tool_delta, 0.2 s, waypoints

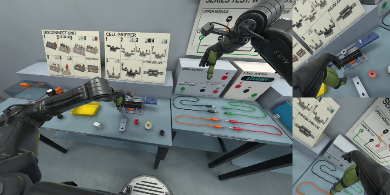R 275 224 415, 0 100 0, 14 0 99, 96, tips 15 -12 123, 21 106 124, 4 106 125, -13 107 122, -28 104 102. L -136 403 350, -1 100 -1, -4 -1 -100, 32, tips 14 -24 124, 24 -70 125, 6 -71 126, -10 -40 66, -22 -39 59. Base. Camera 527, 0 70 72, 100 0 0

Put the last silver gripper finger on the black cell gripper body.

R500500500500500500500 L500500506500500500493t501493498i500503500m500504499r500500500l500500500 B500500500
